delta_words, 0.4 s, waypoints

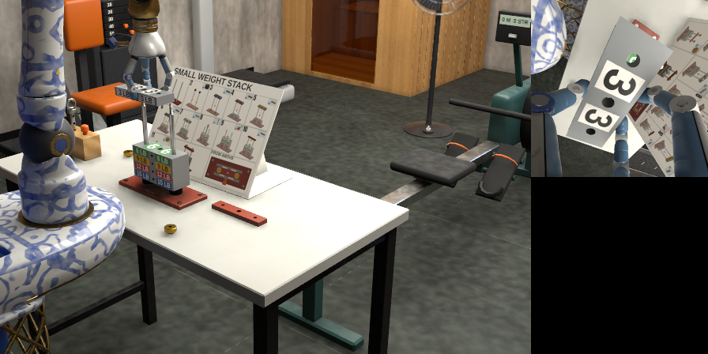R -290 487 1724, 0 100 -1, 68 1 73, 55, tips 0 -48 147, 24 16 145, -23 17 145. Base. Camera 773, 0 39 92, 100 0 0

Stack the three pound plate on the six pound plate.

R right 23 down 13 away 35 tipaway 0 close 15t500538488i493475491m509472490 B500499500
